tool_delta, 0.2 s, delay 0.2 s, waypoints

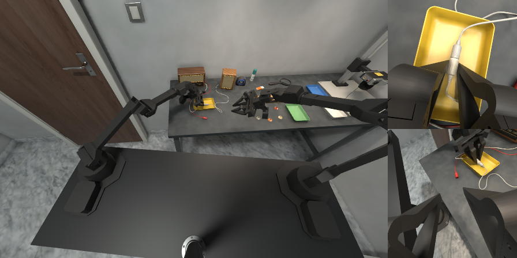R 212 524 502, -68 68 26, 32 -4 95, 37. L 61 679 691, 48 87 10, 11 6 -99, 14. Camera 696, 0 82 58, 100 0 0

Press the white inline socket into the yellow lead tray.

R501500500500500500499 L500500500500500500511
